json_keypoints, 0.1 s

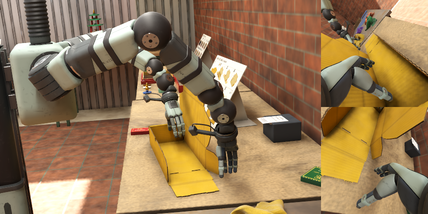R 511 -296 55, -15 -23 -96, 56 78 -28, 81, tips 12 -10 103, 17 88 105, 3 90 105, -11 90 102. L 486 88 70, 2 -4 -100, 4 100 -3, 81, tips 13 10 103, 18 -89 104, 4 -90 105, -10 -90 102. Base. Camera 56 -1273 537, 26 93 -25, 95 -29 -7
{"right": {"points": [529.5, -268.3, 170.0, 483.4, -335.5, 68.6, 539.5, -256.8, 40.8], "thumb": [12.5, -10.2, 103.3], "index": [17.2, 87.6, 104.7], "middle": [3.5, 89.7, 105.0], "ring": [-10.8, 89.9, 102.3]}, "left": {"points": [484.0, 91.8, 190.2, 488.2, 137.8, 68.6, 484.5, 37.3, 72.1], "thumb": [12.6, 10.4, 103.3], "index": [17.7, -88.8, 104.3], "middle": [3.6, -89.6, 105.2], "ring": [-10.4, -89.9, 102.4]}, "base": [0.0, 0.0, 0.000]}

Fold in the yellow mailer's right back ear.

{"right": {"points": [529.7, -268.0, 169.7, 483.6, -335.2, 68.3, 539.8, -256.5, 40.5], "thumb": [12.5, -10.4, 103.5], "index": [17.2, 89.4, 104.6], "middle": [3.7, 89.3, 104.8], "ring": [-10.7, 89.3, 102.3]}, "left": {"points": [484.4, 91.5, 149.7, 488.0, 137.3, 28.1, 484.4, 37.2, 31.6], "thumb": [12.7, 10.8, 103.4], "index": [17.7, -89.0, 104.3], "middle": [3.6, -89.8, 105.2], "ring": [-10.3, -89.9, 102.4]}}
